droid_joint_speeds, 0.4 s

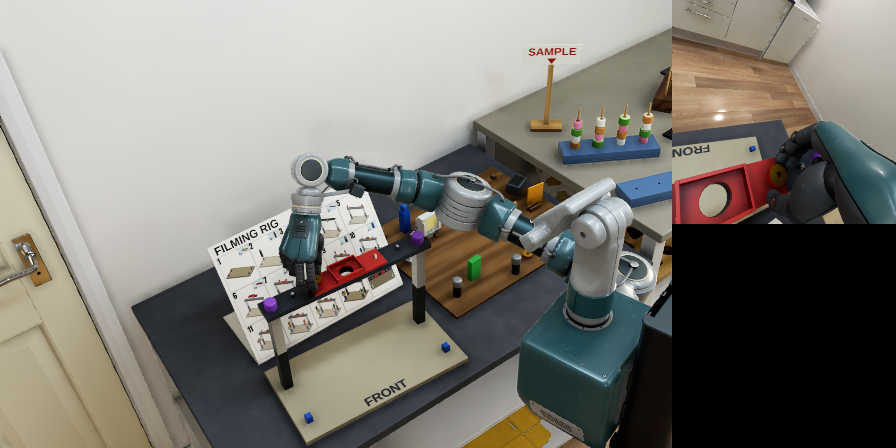R joints 103 -5 -73 39 121 -96 -64, 558 166 1053, 0 -1 -100, -45 89 0, 32, tips 15 24 124, 23 70 125, 6 71 126, -10 40 66, -22 39 60. Torso joints 559. Base. Camera -286 852 2085, 57 -52 -64, -73 -67 -11

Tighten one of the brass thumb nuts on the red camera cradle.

[0.05, -0.17, -0.03, -0.33, 0.04, -0.20, -0.34, 0.67, 0.000, 0.000, 0.000, 0.000, 0.000, 0.000, 0.000, 0.000, 0.000, 0.000, 0.000, 0.000, 0.000, 0.000, 0.000, 0.000, 0.000, 0.000, 0.000]
